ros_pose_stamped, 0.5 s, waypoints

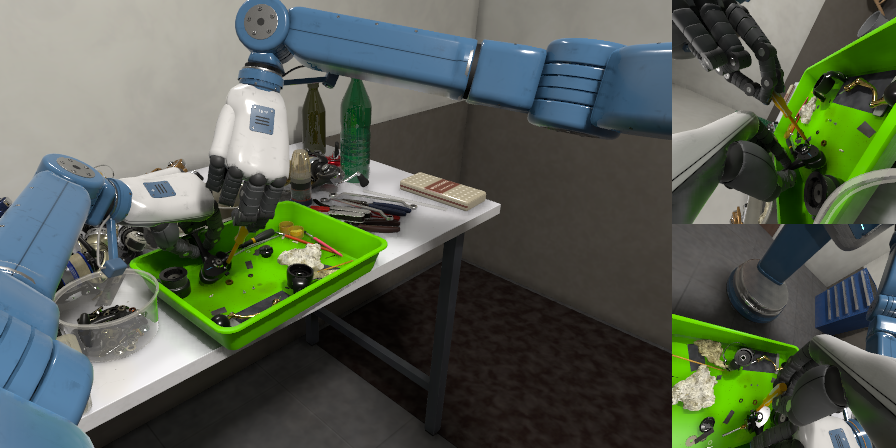R 843 -195 142, 40 11 -91, -81 51 -29, 0, tips 21 53 176, 33 80 178, 8 65 173, -14 61 80, -31 59 72. L 959 -166 51, 39 -38 -84, 19 93 -32, 0, tips 24 -53 176, 25 -80 177, 9 -64 89, -14 -61 79, -31 -59 73. Camera 205 203 492, 66 -61 -44, -68 -74 0
right_pose: {position: {x: 0.8429, y: -0.1946, z: 0.1418}, orientation: {x: -0.494, y: 0.844, z: -0.055, w: 0.204}}
right_gripper: {position: 0.0000}
right_thumb: {thumb_x: 0.0209, thumb_y: 0.0526, thumb_z: 0.1765}
right_index: {index_x: 0.0329, index_y: 0.0803, index_z: 0.1782}
right_middle: {middle_x: 0.0083, middle_y: 0.0648, middle_z: 0.1729}
right_ring: {ring_x: -0.0142, ring_y: 0.0608, ring_z: 0.0797}
right_little: {little_x: -0.0311, little_y: 0.0593, little_z: 0.0723}
left_pose: {position: {x: 0.9590, y: -0.1664, z: 0.0514}, orientation: {x: 0.060, y: 0.957, z: -0.183, w: 0.216}}
left_gripper: {position: 0.0000}
left_thumb: {thumb_x: 0.0239, thumb_y: -0.0535, thumb_z: 0.1762}
left_index: {index_x: 0.0250, index_y: -0.0801, index_z: 0.1775}
left_middle: {middle_x: 0.0094, middle_y: -0.0645, middle_z: 0.0894}
left_ring: {ring_x: -0.0143, ring_y: -0.0608, ring_z: 0.0794}
left_little: {little_x: -0.0312, little_y: -0.0594, little_z: 0.0726}

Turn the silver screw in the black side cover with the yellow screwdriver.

right_pose: {position: {x: 0.8402, y: -0.1923, z: 0.1352}, orientation: {x: -0.640, y: 0.735, z: -0.118, w: 0.193}}
right_thumb: {thumb_x: 0.0261, thumb_y: 0.0739, thumb_z: 0.1694}
right_index: {index_x: 0.0292, index_y: 0.0598, index_z: 0.1700}
right_middle: {middle_x: 0.0082, middle_y: 0.0635, middle_z: 0.1723}
right_ring: {ring_x: -0.0149, ring_y: 0.0604, ring_z: 0.0799}
right_little: {little_x: -0.0305, little_y: 0.0593, little_z: 0.0723}
left_pose: {position: {x: 0.9581, y: -0.1665, z: 0.0444}, orientation: {x: 0.061, y: 0.958, z: -0.180, w: 0.215}}
left_thumb: {thumb_x: 0.0282, thumb_y: -0.0765, thumb_z: 0.1680}
left_index: {index_x: 0.0277, index_y: -0.0543, index_z: 0.1664}
left_ring: {ring_x: -0.0148, ring_y: -0.0607, ring_z: 0.0792}
left_little: {little_x: -0.0306, little_y: -0.0593, little_z: 0.0728}
